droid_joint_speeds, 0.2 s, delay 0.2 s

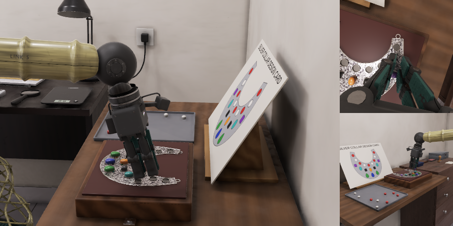R joints 122 53 55 83 -74 -70 14, 877 -452 931, 25 4 -97, 17 -99 0, 13. Torso joints 484. Base. Camera 1123 -1292 1380, -21 91 -35, 97 23 1

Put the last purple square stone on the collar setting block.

[0.00, 0.00, 0.00, 0.00, 0.00, 0.00, 0.00, 0.93, 0.000, 0.000, 0.000, 0.00]
